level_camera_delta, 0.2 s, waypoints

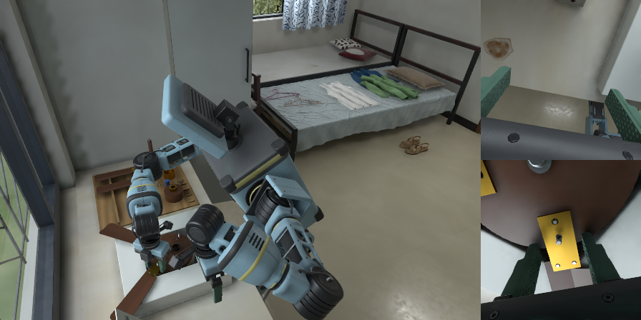R -295 999 769, -1 100 1, 93 1 -36, 48. L -79 784 561, 0 100 1, -39 0 92, 110. Base. Camera 1089, 0 58 82, 100 0 0

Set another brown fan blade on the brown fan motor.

R494481515500500500500 L500501500499500500500 B500500500
